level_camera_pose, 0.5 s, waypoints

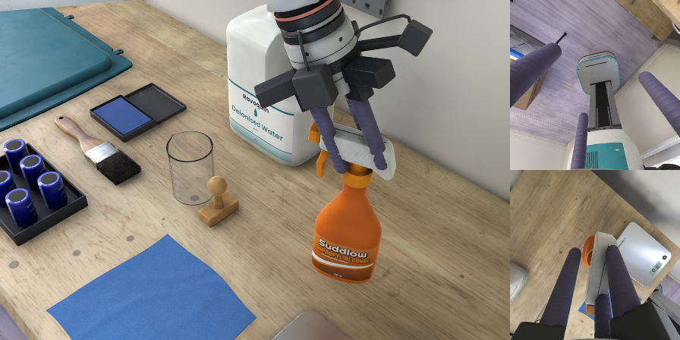R 119 425 486, 39 91 -15, 55 -36 -75, 37. L -627 380 462, 0 100 0, 100 0 -1, 116. Camera 664, 0 68 74, 100 0 0
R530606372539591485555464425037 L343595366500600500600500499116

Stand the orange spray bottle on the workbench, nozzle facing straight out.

R533606378542591500578464449000 L343595365500600500600500499116
